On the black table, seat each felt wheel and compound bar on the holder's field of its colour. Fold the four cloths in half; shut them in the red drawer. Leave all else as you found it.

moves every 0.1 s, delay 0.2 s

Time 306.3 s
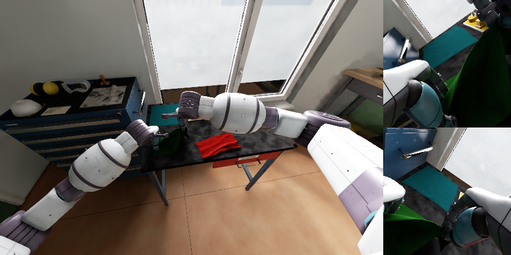C545 R487620374500600499482501598000t522558651i530576653m506570654e606575327 L447646368500600500517500401040t521473653i530414655m506412654e375615258 E490545

Lt500496500i500506500m500505500
Lt500495500i500506500m500505500
Lt500495500i500507500m500505500
Lt500495500i500507500m500505500
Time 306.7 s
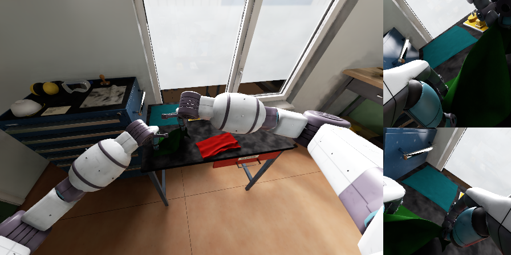C545 R487620374500600499482501598000t522558651i530576653m506570654e606575327 L447646368500600500517500401029t521469653i530421655m506418654e375615258 E490545

Lt500495500i500507500m500505500
Lt500495500i500507499m500505500
Lt500495500i500507499m500505500
Lt500495500i500507500m500505500
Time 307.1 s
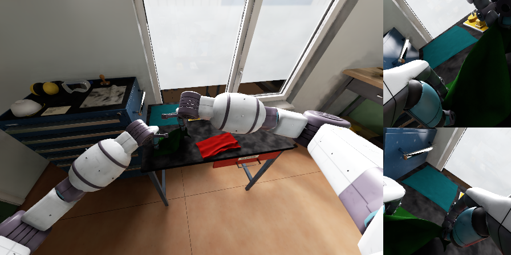C545 R487620374500600499482501598000t522558651i530576653m506570654e606575327 L447646368500600500517500401016t522463653i530429655m506424655e375615258 E490545

Lt500495500m500505500
Lt500494500i500506499m500505500
Lt500494500m500505500
Lt500494500m500505500
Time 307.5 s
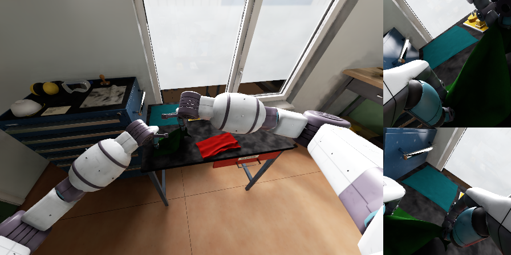C545 R487620374500600499482501598000t522558651i530576653m506570654e606575327 L447646368500600500517500401004t522457654i530436655m506430655e375615258 E490545

Lt500492499m500506499
Lt500497499i500503499m500506499
Lt501487496i499509497m500504498
Lt502477492i498516494m500507496
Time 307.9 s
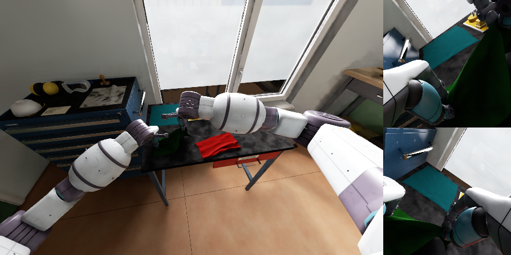C545 R487620374500600499482501598000t522558651i530576653m506570654e606575327 L447646368500600500517500401000t522455655i530436655m506435655e375615258 E490545

Lt503468487i498522490m501509494
Li499521491
hold
hold
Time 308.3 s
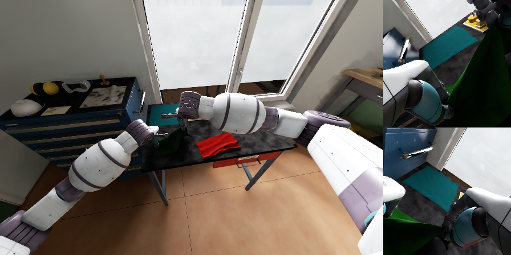C545 R487620374500600499482501598000t522558651i530576653m506570654e606575327 L447646368500600500517500401000t521454654i529437655m506436654e375615258 E490545

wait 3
L500499500
L499497500
L498494500
L497491499
L497486499
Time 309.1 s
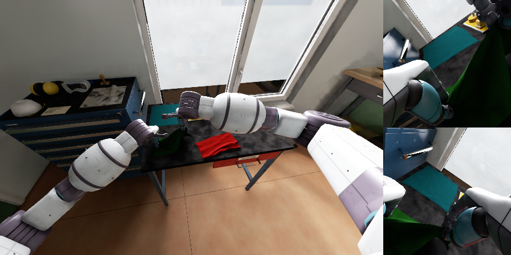C545 R487620374500600499482501598000t522558651i530576653m506570654e606575327 L447645368500600500517500401000t520454654i528436655m506436654e375615258 E490545

L496483500
L496482500
L495483499
L494483499e493491502
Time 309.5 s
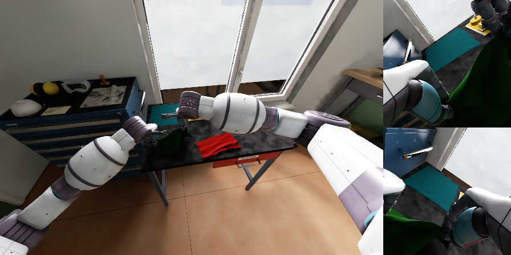C545 R487620374500600499482501598000t522558651i530576653m506570654e606575327 L446640368500600500517500401000t520454654i528436655m506436654e374613259 E490545

L493483499e492490502
L493483498
R500500500 L493483498
L494482499
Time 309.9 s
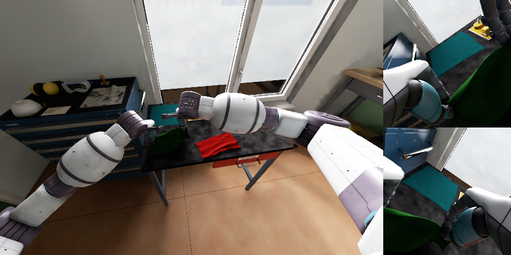C545 R487620375500600499482501598000t522558651i530576653m506570654e606575327 L443633368500600500517500401000t520454654i528436655m506436654e371610260 E490545

L495483499
L497485499
L498488499
L499492500
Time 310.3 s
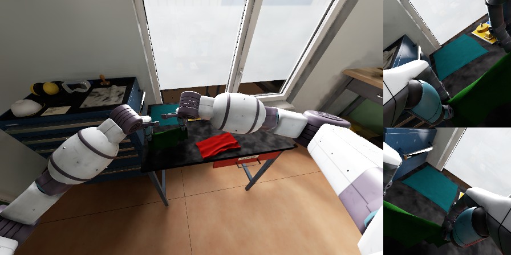C545 R487620375500600499482501598000t522558651i530576653m506570654e606575327 L441626367500600500517500401000t520454654i528436655m506436654e370607260 E490545

L499495500
hold
hold
hold
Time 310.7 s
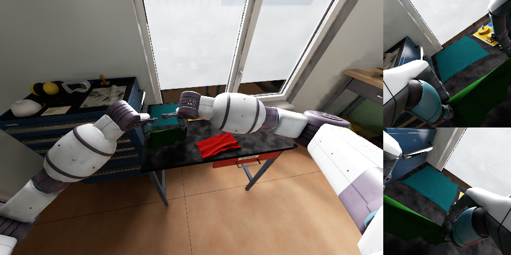C545 R487620375500600499482501598000t522558651i530576653m506570654e606575327 L441623367500600500517500401000t520454654i528436655m506436654e369606261 E490545

hold
hold
hold
hold
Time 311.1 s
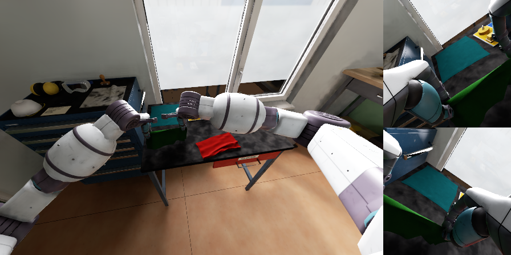C545 R487620374500600499482501598000t522558651i530576653m506570654e606575327 L440622366500600500517500401000t520454654i528436655m506436654e369606262 E490545

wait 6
R500499502 L500499502
R499499505 L499499505
R498497510 L498498510
R497496514 L498497515
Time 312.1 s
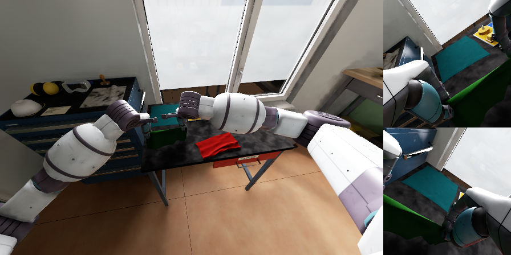C545 R487620375500600499482501598000t522558651i530576653m506570654e606575327 L440622367500600500517500401000t520454654i528436655m506436654e369606262 E490545

R497494520501500500500 L497496521
R496495525 L496496525
R495496527 L495497527501500500500e505494515
R495498527e489495507 L495499527e505494514
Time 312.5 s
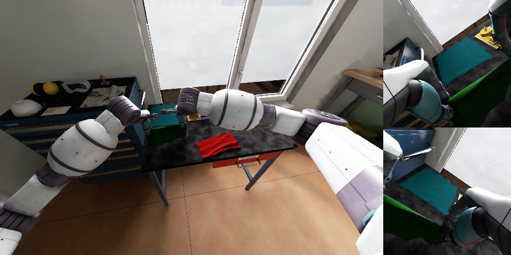C545 R486618380500600500482500598000t522558651i530576653m506570654e604574328 L440621372500600499517499401000t520454654i528436655m506436654e371605265 E490545

R495500528e490495506 L495501527e507495514
R495500527e490496506 L496501527
R496503523e491499504 L496502523
R497502518 L497502518
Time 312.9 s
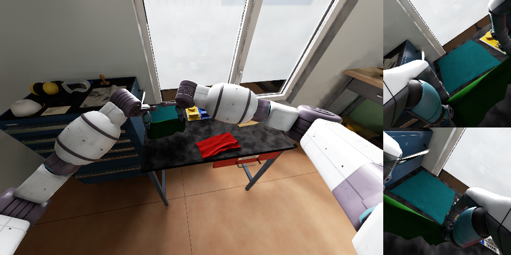C545 R484617392500600500482500598000t522558651i530576653m506570654e600572331 L438620384500600499517499401000t520454654i528436655m506436654e374603272 E490545

R499500512 L498501512
R499501507 L499501507
hold
hold
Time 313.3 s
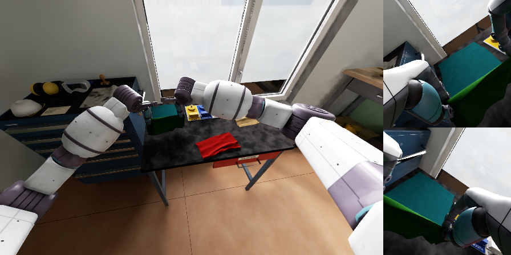C545 R483618399500600500482500598000t522558651i530576653m506570654e596572332 L436621391500600499517499401000t520454654i528436655m506436654e377602275 E490545

hold
R500500500
hold
hold
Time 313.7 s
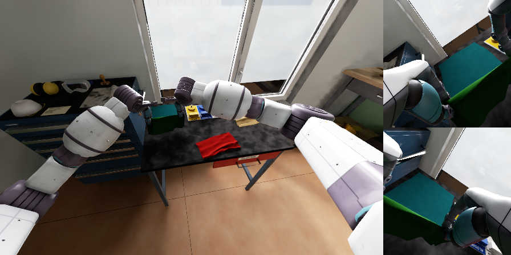C545 R482618400500600500482500598000t522558651i530576653m506570654e596572333 L436621392500600500517500401000t520454654i528436655m506436654e377602276 E490545

hold
hold
R500500498 L500500499
R501501497 L500501497
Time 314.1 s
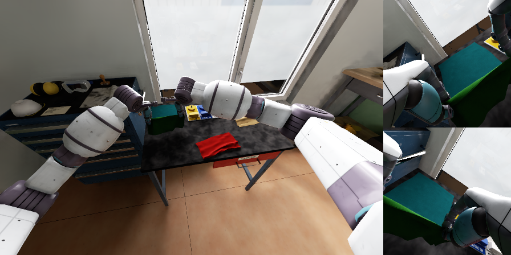C545 R482618400500600500482500598000t522558651i530576653m506570654e596572333 L436621392500600500517500401000t520454654i528436655m506436654e377602276 E490545

R501503493 L501503494
R502504490 L502504490
R502506486 L502505487
R503507483 L502506484
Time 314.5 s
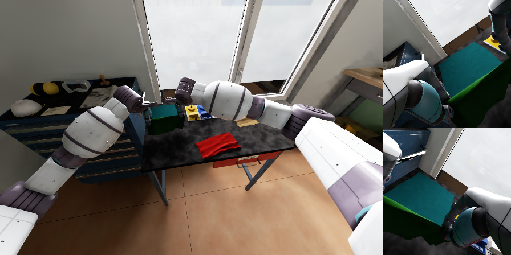C545 R483619399500600500482500598000t522558651i530576653m506570654e597572332 L436622391500600500517500401000t520454654i528436655m506436654e376602275 E490545

R503508481 L503508482
R504507482e508502496 L504507482
R503507482 L503507483
R503507482 L503506483
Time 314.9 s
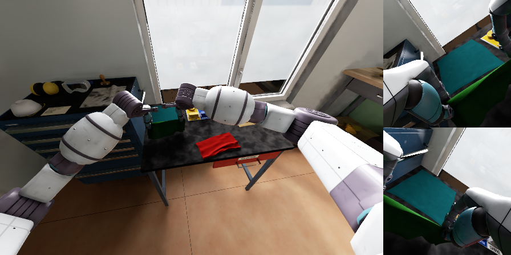C545 R484621393500600500482500598000t522558651i530576653m506570654e599575330 L437624385500600500517500401000t520454654i528436655m506436654e375604271 E490545

R503507482 L503506483
R503507481 L503507482
R503507481 L503506482e493501489
R503506481 L503505482
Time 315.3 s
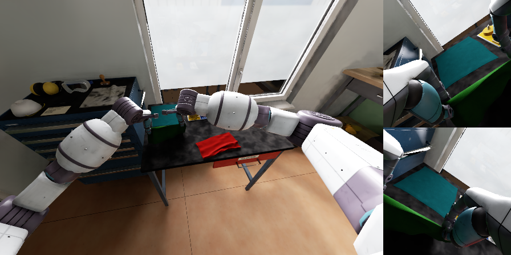C545 R485624385500600501482499598000t522558651i530576653m506570654e602576328 L439627378500600500517500402000t520454654i528436655m506436654e373607266 E490545

R503507482 L503505483
R503508482e506503496 L503506483
R503509482e506502496 L503507483
R503509483 L503508482499500500500
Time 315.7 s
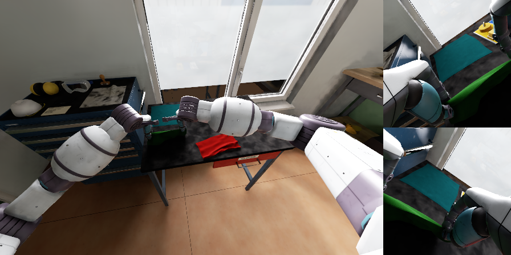C545 R486627377500600500482499598000t522558651i530576653m506570654e605579326 L440629370500600500517500401000t520454654i528436655m506436654e370608261 E490545

R503510483 L503508483
R503511483 L503509483
R503512483 L503510484
R503512484 L503509484
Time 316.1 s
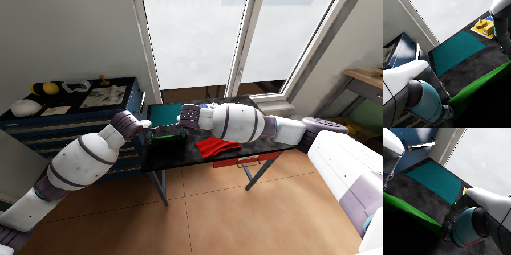C545 R488631370500600501482499598000t522558651i530576653m506570654e607580324 L441632363500600500517500402000t520454654i528436655m506436654e369609256 E490545

R503512485 L502510484
R503513485e503505496 L502511484
R502513486e503504496 L502512485
R502514486 L503512486
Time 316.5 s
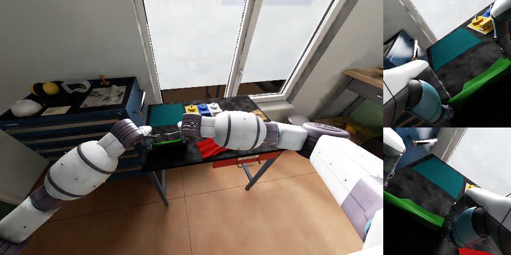C545 R489636363500600500482500598000t522558651i530576653m506570654e609584321 L442636357500600500517500402000t520454654i528436655m506436654e367611251 E490545

R502515487 L503512487
R503516487 L503514487
R502513489 L501512490
R501510492 L501510492
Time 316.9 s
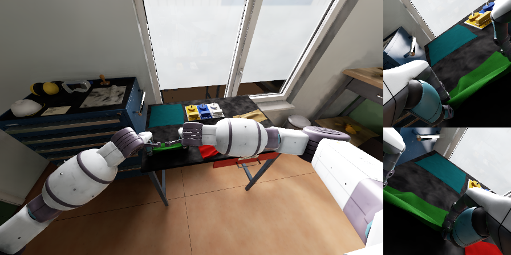C545 R490641358500600500482500598000t522558651i530576653m506570654e611586319 L443641351500600500517500402000t520454654i528436655m506436654e367613246 E490545

R500507495 L500507495
R500504497 L500504497e497498498
R500502498
hold
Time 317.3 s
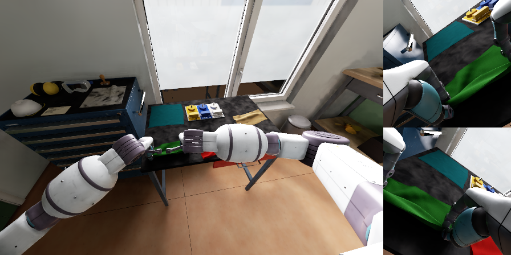C545 R491646354500600500482500598000t522558651i530576653m506570654e612589317 L444645347500600500517500402000t520454654i528436655m506436654e366614242 E490545

hold
hold
R500501499t502516493i499489497m500494497 L501500499t504473490i501518493m500506497
R501501498t500499498i500497499m500503499 L501500498t503490495i502502498m500495499
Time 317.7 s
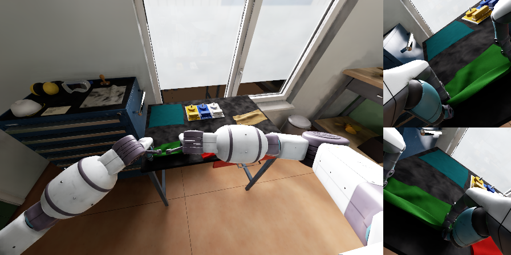C545 R490646354500600500482500598000t522558651i530576653m506570654e612589317 L444646347500600500517500402000t520454654i528436655m506436654e365613242 E490545

R501500497t499479502i500507501m500512500 L501500497t501509499i502485501m500484501
R501500497t500478502i500510501m500514501 L500500497t501517500i501478500m500485500
R500500497t499473502i500512501m500513501 L500500497t501519500i500476498m500485500
R500500497t500485501i500506501 L500500497t500512500i500486498m500490500
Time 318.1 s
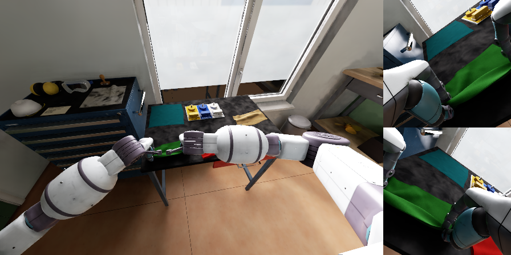C545 R491646353500600500482500598000t522554651i530576653m506574653e612589317 L444646346500600500517500402001t521454653i529435656m506431653e365613242 E490545

Rt500493500i500502500 L500500497t500503500
R501500498 L501500497i500500501
R501500497i500499500 L501500497
R500500497 L501500497
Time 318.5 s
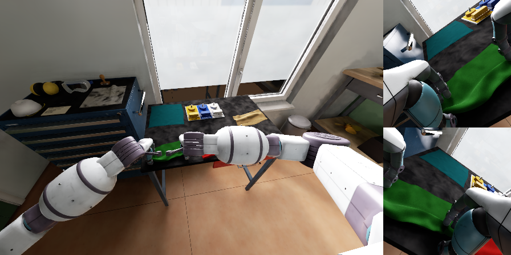C545 R491646352500600500482500598037t522530653i530587655m506587654e612590316 L444646345500600500517500402037t521471653i530413654m506415654e365613241 E490545

R500500497e500497502 L500500497
R500500497t500498500i500502500m500501500 L500500497t500501500i500499500m500498500
R501499496m500502500 L500499497t500502500i500498500
R501498496 L501498496m500498500
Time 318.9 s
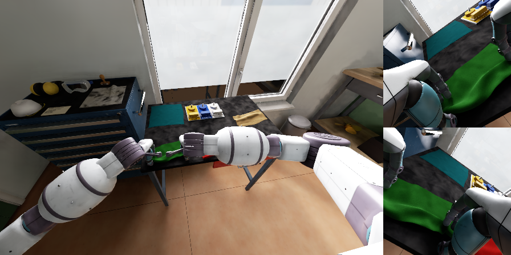C545 R491646351500600500482500598036t522530653i530586655m506587654e612589316 L444646344500600500517500402036t521470653i530413655m506414654e365614241 E490545

R501498495 L501498494
R501498494 L501498493
R502497493 L501497491
R501496493 L502496489
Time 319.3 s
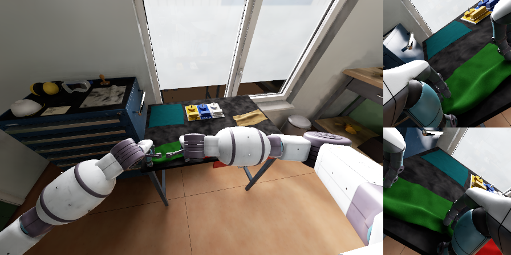C545 R491645349500600500482500598040t521528653i530588655m506589654e613589316 L445645342500600500517500402040t521472653i530412655m506412654e365613240 E490545

R501495493 L502495489
R501494494 L502494490
R501490496 L502490492
R500487498 L502487493
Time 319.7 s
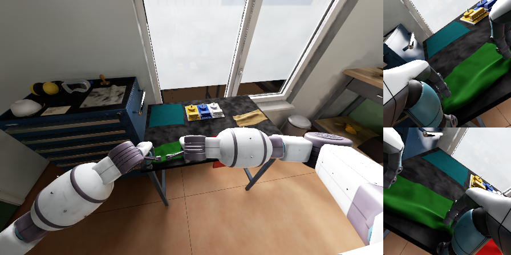C545 R492644346500600500482500598040t521528653i530588655m506589654e613589316 L445643338500600500517500402040t521472653i530412655m506412654e364613238 E490545

R500483499 L500483496
R500482500e499491506 L500482498e497493507
R500481500e499490506 L500482500
R500483500e498491505 L500483501
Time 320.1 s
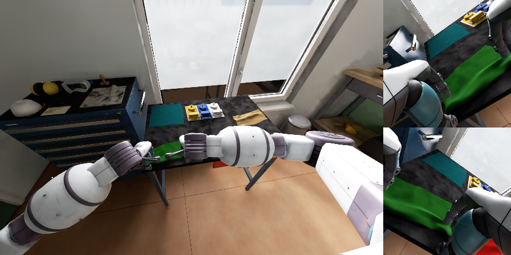C545 R492639345500600500482500598040t521528653i530588655m506589654e613588317 L446638335500600500517500402040t521472653i530412655m506412654e363612238 E490545

R500487500 L500487500
R500490500 L500489500
R500495500 L500495500
hold
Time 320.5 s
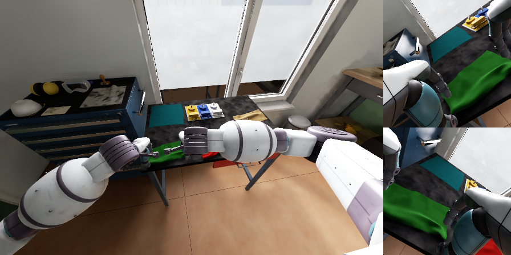C545 R492632345500600500482500598040t521528653i530588655m506589654e613584318 L446632335500600500517500402040t521472653i530412655m506412654e362610241 E490545

hold
hold
R500500503t500498500i500501500m500501500 L500500504t500501500i500499500m500499500
R499500508t500495500i500505500m500505500 L499500508t500505500i500496500m500495500
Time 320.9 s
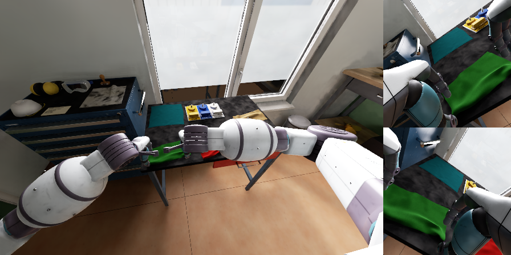C545 R492631345500600500482500598040t521528653i530588655m506589654e613584319 L446630335500600500517500402040t521472653i530412655m506412654e362610242 E490545

R497500516t500491500i500508500m500508500 L497500516t500508500i500492500m500492500
R496500523t500491500i500508500m500508500 L496500524t500509500i500491500m500491500
R494500532e493494507 L494500534
R493500540e491493509 L493500540
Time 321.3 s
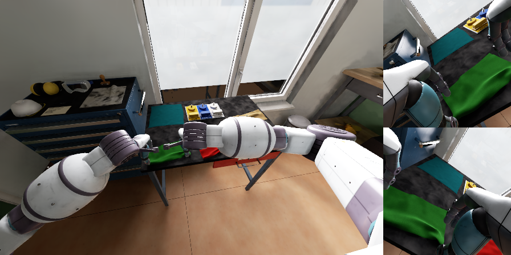C545 R491631349500600500482500598052t521522653i530594655m506595654e612584320 L445630340500600500517500402051t521478653i530406655m506406654e363610244 E490545

R493500543i500501500e490493509 L493501544
R493500543e489495509 L492501545
R493499543e488495509 L492500544
R492499543e487496509 L492500543
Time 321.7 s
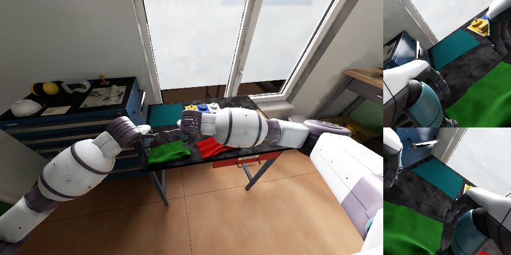C545 R488631365500600499482501598060t521518653i530598655m506598655e609581323 L442631356500600499517499402060t521482653i530402655m506402654e367610252 E490545

R492499543e485496509 L493499544
R493499543e485496509 L493500544
R493500543e484496509 L493501544
R493500543e483496509 L492500544
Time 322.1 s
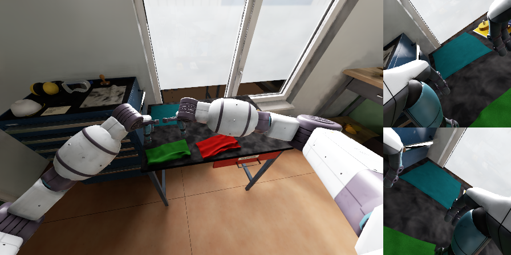C545 R485630383500600499482501598060t521517653i530598655m506598655e603579327 L439630374500600499517499402060t521482653i530402655m506402654e371608262 E490545

R492500543e481496509 L492500544
R492499543e480496509 L492500544
R492499543e479496509 L492500544
R493500543e478497509 L493500545
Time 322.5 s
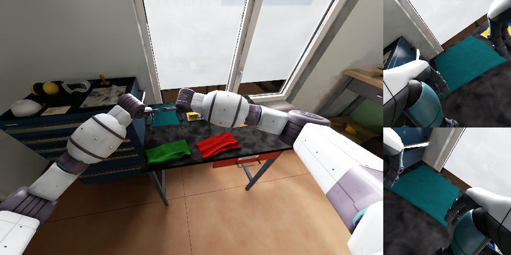C545 R482631401500600499482501598060t521517653i530598655m506598655e596577331 L436631392500600498517498401060t521482653i530402655m506402654e377606273 E490545

R493501543e476496510 L493501545
R493502543e475496509 L492502544
R492505542e473497508 L492505543
R492509541e471499507 L492510543
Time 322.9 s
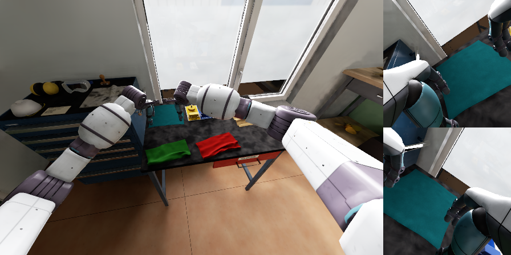C545 R479630418500600499482501598060t521517653i530598655m506598655e586575335 L433631411500600498517498401060t521482653i530402655m506402654e385601284 E490545

R493515540e469501506 L493515541
R494518538e469503505 L493517539
R494518532e471503503 L495517533
R495515524e476503502 L495515526
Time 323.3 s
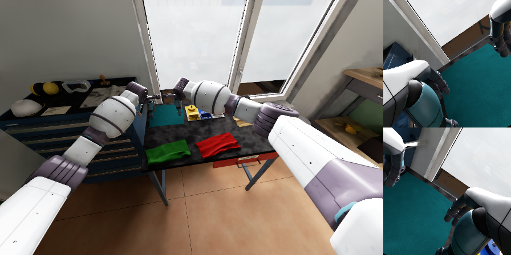C545 R476635435500600499482501598060t521517653i530598655m506598655e574574338 L430635428500600498517498401060t521482653i530402655m506401654e394597294 E490545

R497510516 L496508518
R499506509 L498505510
R499503504 L499503504
R499501501501501500500
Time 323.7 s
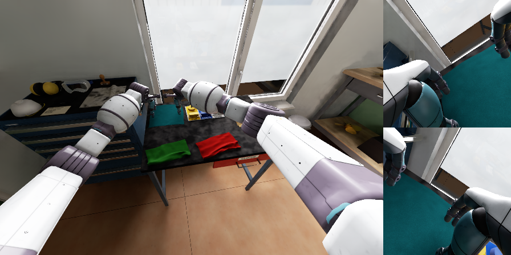C545 R474640444500600499482501598060t521517653i530598655m506598655e563575339 L428640437500600498517498401060t521482653i530402655m506401654e402593301 E490545

L500500500
L500500500501500500500
hold
hold
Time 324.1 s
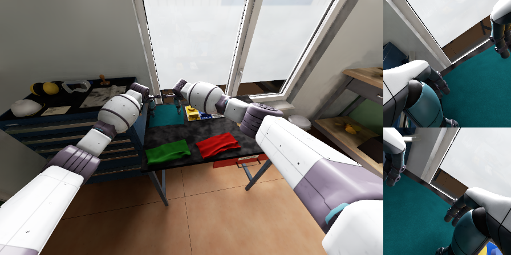C545 R474641445500600500483500599060t521517653i530598655m506598655e562575339 L428641438500600499517499401060t521482653i530402655m506401654e402593302 E490545

R500501500 L500501500
R500502501 L500503500
R500505501 L500505501
R500507501 L500507501
R500509501 L500508501
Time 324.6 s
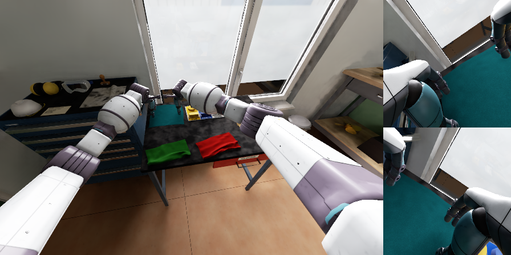C545 R474641445500600500483500599060t521517653i530598655m506598655e562576339 L428641438500600500517500401060t521482653i530402655m506401654e402593301 E490545

R500508502 L500508501
R500505502 L500506501
R500503501 L500504500
hold
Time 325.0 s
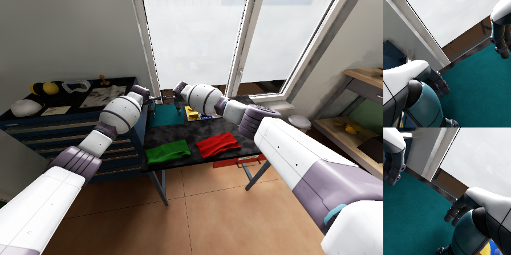C545 R474644446500600500483500599060t521517653i530598655m506598655e561577339 L428644439500600500517500401060t521482653i530402655m506401654e403594301 E490545

hold
hold
R500502500 L499502500
R500504500 L500504500
R500507500 L500506500
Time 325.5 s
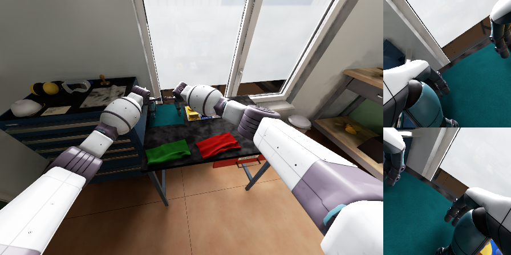C545 R474645446500600500483500599060t521517653i530598655m506598655e560577339 L428645439500600500517500401060t521482653i530402655m506401654e404594301 E490545

R500507500 L500507500
R500507500 L500507500
R499505500 L500506500
R500506500
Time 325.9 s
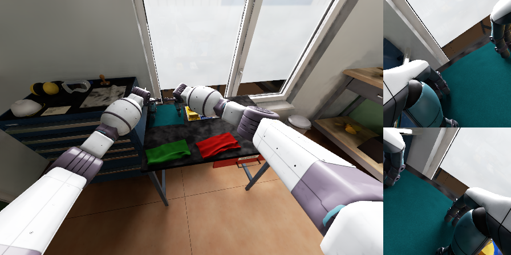C545 R474647446500600500483500599060t521517653i530598655m506598655e560578338 L428647439500600500517500401060t521482653i530402655m506402654e404595301 E490545

L500505500
R500505500
hold
Li501501500
Lt501501500
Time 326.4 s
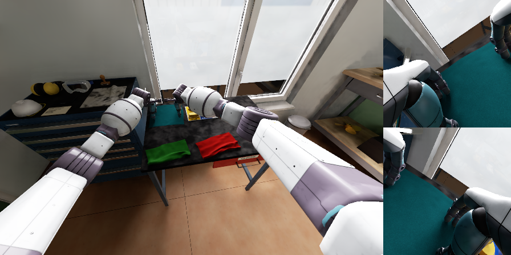C545 R474648446500600501483499599060t521518653i530598655m506598654e559579339 L428647439500600501517501401060t521482653i529401655m506401654e404595301 E490545

Rt500504500i500496500m500497500 L500504501t500495500i500504499m500503500
Rt500505500i500495500m500495500 Li500505500m500505500
Ri500495500 L500504500i500505500
R500504501i500495500m500495500 Li500505500
Rt500505500i500495500m500495500 Lt500495500i500505500m500505500
Ri500495500m500495500 Lm500505500
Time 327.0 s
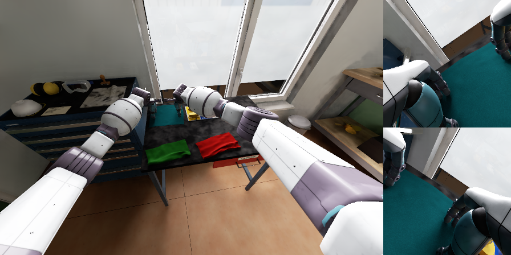C545 R474648446500600500483500599057t521518653i530595655m506595654e559579339 L428647439500600500517500401056t521480653i530404655m506404654e404595302 E490545

R500505500t500505500i500494500m500495500 Li500501500
Ri500494500m500495500 Lt500495500m500505500
Rt501506500i500493500m500495500 Lm500505500
Ri500493499m500495500 Lt501495499
